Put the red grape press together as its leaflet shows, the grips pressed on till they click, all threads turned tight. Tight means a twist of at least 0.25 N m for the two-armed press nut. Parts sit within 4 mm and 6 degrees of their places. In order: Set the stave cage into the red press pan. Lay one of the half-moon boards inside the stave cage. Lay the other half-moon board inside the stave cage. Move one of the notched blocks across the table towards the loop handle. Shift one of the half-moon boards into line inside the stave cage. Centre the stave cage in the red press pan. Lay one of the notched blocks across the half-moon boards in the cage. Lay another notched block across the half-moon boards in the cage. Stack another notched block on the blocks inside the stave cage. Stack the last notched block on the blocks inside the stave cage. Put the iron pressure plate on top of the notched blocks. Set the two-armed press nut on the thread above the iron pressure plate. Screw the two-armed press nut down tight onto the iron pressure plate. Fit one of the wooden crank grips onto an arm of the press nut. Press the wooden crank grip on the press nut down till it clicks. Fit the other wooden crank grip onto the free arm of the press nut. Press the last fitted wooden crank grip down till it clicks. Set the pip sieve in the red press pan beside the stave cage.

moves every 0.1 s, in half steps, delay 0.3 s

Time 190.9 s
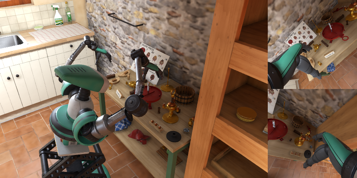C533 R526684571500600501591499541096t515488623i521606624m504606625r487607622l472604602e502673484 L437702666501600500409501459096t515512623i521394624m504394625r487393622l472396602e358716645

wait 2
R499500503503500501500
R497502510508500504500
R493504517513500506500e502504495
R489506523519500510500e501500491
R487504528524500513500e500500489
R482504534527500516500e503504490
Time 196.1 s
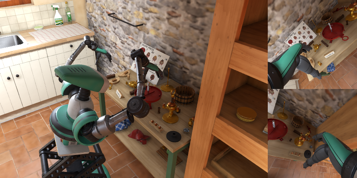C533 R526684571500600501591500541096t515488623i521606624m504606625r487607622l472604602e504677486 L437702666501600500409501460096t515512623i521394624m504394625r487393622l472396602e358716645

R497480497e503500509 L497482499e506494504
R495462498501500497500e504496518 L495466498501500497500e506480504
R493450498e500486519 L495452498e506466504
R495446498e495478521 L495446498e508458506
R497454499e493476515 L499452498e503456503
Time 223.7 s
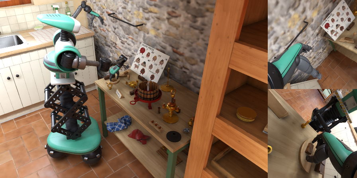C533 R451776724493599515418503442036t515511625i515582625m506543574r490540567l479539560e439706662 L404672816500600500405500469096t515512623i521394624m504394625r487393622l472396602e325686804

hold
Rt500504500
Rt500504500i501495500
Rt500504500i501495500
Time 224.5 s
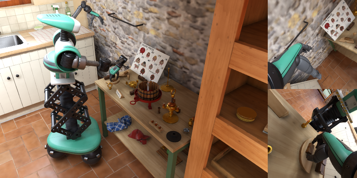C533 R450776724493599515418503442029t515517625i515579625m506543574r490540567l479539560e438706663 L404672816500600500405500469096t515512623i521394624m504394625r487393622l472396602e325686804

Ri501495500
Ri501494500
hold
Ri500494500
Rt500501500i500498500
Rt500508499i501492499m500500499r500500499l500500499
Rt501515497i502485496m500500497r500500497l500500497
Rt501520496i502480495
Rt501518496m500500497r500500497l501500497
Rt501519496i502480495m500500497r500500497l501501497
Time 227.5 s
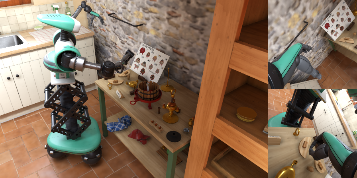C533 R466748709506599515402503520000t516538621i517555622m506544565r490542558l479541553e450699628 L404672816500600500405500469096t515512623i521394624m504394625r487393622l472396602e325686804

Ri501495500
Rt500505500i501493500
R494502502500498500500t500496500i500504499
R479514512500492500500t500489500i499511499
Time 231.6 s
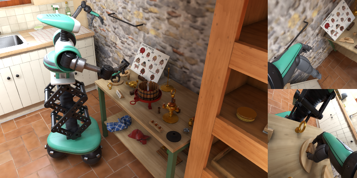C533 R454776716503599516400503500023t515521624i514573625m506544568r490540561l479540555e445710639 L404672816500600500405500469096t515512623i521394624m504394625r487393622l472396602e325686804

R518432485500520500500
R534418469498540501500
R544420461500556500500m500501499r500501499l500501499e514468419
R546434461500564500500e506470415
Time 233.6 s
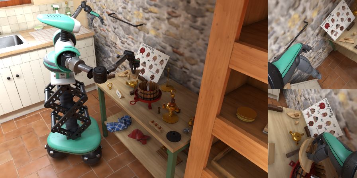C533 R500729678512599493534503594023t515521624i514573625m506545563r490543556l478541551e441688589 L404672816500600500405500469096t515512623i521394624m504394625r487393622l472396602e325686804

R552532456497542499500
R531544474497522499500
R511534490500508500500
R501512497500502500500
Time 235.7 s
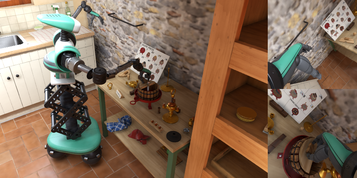C533 R522741658509599486581501559023t515521624i514573625m506545563r490543556l478541551e440690588 L404672816500600500405500469096t515512623i521394624m504394625r487393622l472396602e325686804

R499550496
R499536498e501506504
R499526498
R499516498
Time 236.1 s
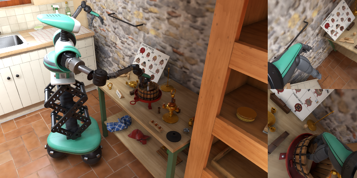C533 R522754658509599485581502559023t515521624i514573625m506545563r490543556l478542551e440695590 L404672816500600500405500469096t515512623i521394624m504394625r487393622l472396602e325686804

hold
hold
hold
R499502498t501510498i502491498
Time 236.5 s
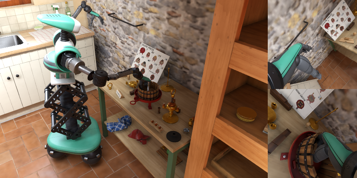C533 R522760658509599486581501559023t515521624i514573625m506545563r490543556l478542551e440696591 L404672816500600500405500469096t515512623i521394624m504394625r487393622l472396602e325686804

Rt500501500i500499500
Rt500499500i500501500
Rt500498500i500501500
Rt500498500i500502500
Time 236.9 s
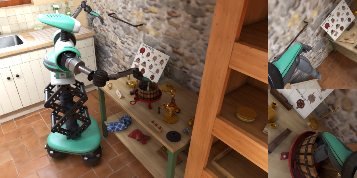C533 R522760658509599485581502559024t515520624i515574625m506545563r490543556l478542551e440696591 L404672816500600500405500469096t515512623i521394624m504394625r487393622l472396602e325686804

Rt500498500i500502500
Rt500498500i500503500
hold
R501490497
R501472497
R502444499i500499500
R502416499
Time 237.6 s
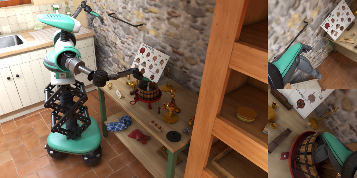C533 R522760658509598485580502559030t515516625i514578625m506545563r490543556l478542551e440696591 L404672816500600500405500469096t515512623i521394624m504394625r487393622l472396602e325686804

R494412513
R482430538500498500500t500499500m500500501r500500501l500500501
R471462568500494500500t500495500i500505500m500499505r500500503e517484524
R464492585499490498500m500498507r500499504l501498505e517498530
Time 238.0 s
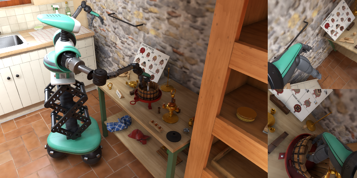C533 R522747658509599485581501559030t515516625i514577625m506545563r490543556l478542551e440693589 L404672816500600500405500469096t515512623i521394624m504394625r487393622l472396602e325686804

R459510593501490497500m500499508r500498507l500499503e520508538
R455516596501488497500m500500506l501497504
R457512594501488497500r499501503l501498503
R457512594501488497500m500500502r500500502
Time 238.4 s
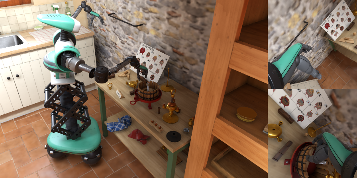C533 R515741673511598486578501563035t515512625i514582625m506543569r490542559l479540554e443690593 L404672816500600500405500469096t515512623i521394624m504394625r487393622l472396602e325686803

R457514594501488497500r500500502
R457516594501488497500i501500500l500501501e516510558
R457516594501488497500e514508563
R459514595501488496500l500501501e511510566
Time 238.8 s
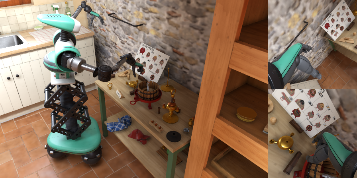C533 R505744696514598488571499570037t515511625i514582625m506543574r490541565l479538558e448694606 L404672816500600500405500469096t515512623i521394624m504394625r487393622l472396602e325686804

R457514594501488497500l500500501e507514568
R457514594501488497500l500500501e503514569
R459514593503488497500e500512572
R457514594503488497500e496510573
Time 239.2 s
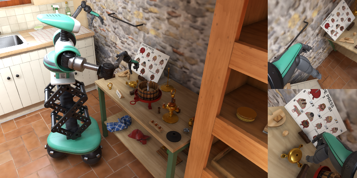C533 R497747714517598489565497576037t515511625i515582625m506543574r490541566l479539559e450695617 L404672816500600500405500469096t515512623i521394624m504394625r487393622l472396602e325686804

R457514594503488497500e492510575
R457512594503488497500
R459514593501488497500
R459518593501490497500
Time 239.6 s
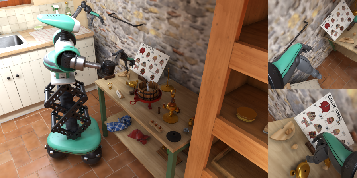C533 R488751735519598492558495581037t515511625i515582625m506543574r490541566l479539560e450698633 L404672816500600500405500469096t515512623i521394624m504394625r487393622l472396602e325686803

R465528576501492497500
R478542546
R490540519
hold
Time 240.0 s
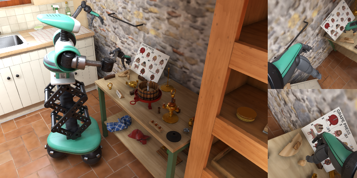C533 R478755757521597494551494586037t515511625i515582625m506543574r490541566l479539560e444701654 L404672816500600500405500469096t515512623i521394624m504394625r487393622l472396602e325686804

R500504500
hold
hold
hold
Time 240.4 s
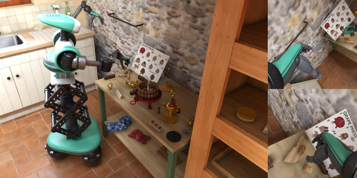C533 R477761759522597494550494586037t515511625i515582625m506543574r490541566l479539560e442704657 L404672816500600500405500469096t515512623i521394624m504394625r487393622l472396602e325686804

hold
R501520502502500499500e497502503
R501542504
R501554504
R501556502
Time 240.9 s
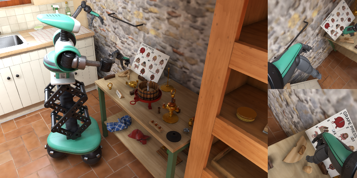C533 R477761759522597495550493586037t515511625i515582625m506543574r490541566l479539560e442704657 L404672816500600500405500469096t515512623i521394624m504394625r487393622l472396602e325686804

R498544501
R499530498
R499516498
hold
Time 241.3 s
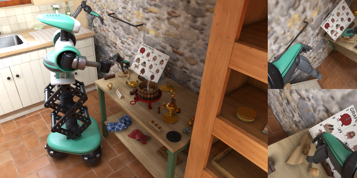C533 R477771760522597495550493586037t515511625i515582625m506543574r490541566l479539560e440708659 L404672816500600500405500469096t515512623i521394624m504394625r487393622l472396602e325686804

hold
Rt501502500i500497500
Rt501505500i500495500
Ri500495500
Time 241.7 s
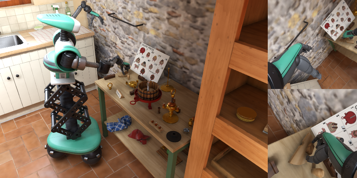C533 R477776760522597495550493586037t515511624i515582625m506543574r490541566l479539560e438710660 L404672816500600500405500469096t515512623i521394624m504394625r487393622l472396602e325686804

Ri500495500
Rt500504500i500495500
Rt500504500i500496500
Rt500504500i500501500
Rt500505500
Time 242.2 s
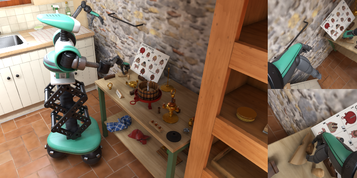C533 R477776760522597495550493586031t515514624i515577625m506543574r490541566l479539560e438710660 L404672816500600500405500469096t515512623i521394624m504394625r487393622l472396602e325686803

Rt500505500
Rt501505500
Rt501505500
Rt501504499i500496500
Rt501510498i501488499m500500498r500500498l500501498
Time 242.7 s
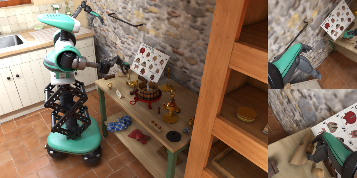C533 R477776760522597495550493586025t515520625i515577625m506543574r490541566l479539560e438710660 L404672816500600500405500469096t515512623i521394624m504394625r487393622l472396602e325686804

Rt501516496i502481496m500500497r500500497l501500497
Rt501517496i502481496m500500497l501500497
Rt501516497i502483497m500500497r500500497l501500498
Rt501510498i501490498m500500497r500500497l501500498
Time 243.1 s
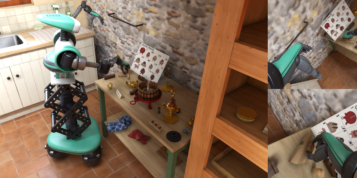C533 R477776760522597495550493586023t515522624i515576625m506543573r490541565l479539558e438710660 L404672816500600500405500469096t515512623i521394624m504394625r487393622l472396602e325686804

Rt501508499i501492499m500500497l500500498
Rm500500497r500500497l500500498
R500496500i500491499m500500497l500500498
R500480500m500500497r500501497l500501498
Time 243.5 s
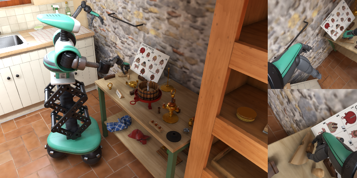C533 R477776760522597495550493586022t515522624i516575625m506543569r490541561l479539556e438710660 L404672816500600500405500469096t515512623i521394624m504394625r487393622l472396602e325686804

R502456499
R502426499m500501498l500501499e521466488
R500404500t500510498m500501498r499501499l500501499e525456487
R500390500500502500500t501512497i502489498r499501499e523452488
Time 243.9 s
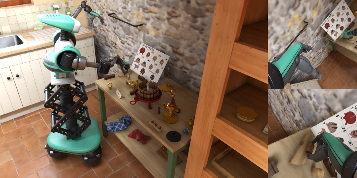C533 R477774760522597495550493586023t515521625i515575625m506544566r490541559l479540553e439709659 L404672816500600500405500469096t515512623i521394624m504394625r487393622l472396602e325686803

R502390499500504500500t501514497i502487498m500501499l500501499e519452493
R501390502500506500500t501516497i502485497r500501499e513454500
R500392500t501517496i501483496e511452500
R501390497498504501500t501519496i501481496e508450506
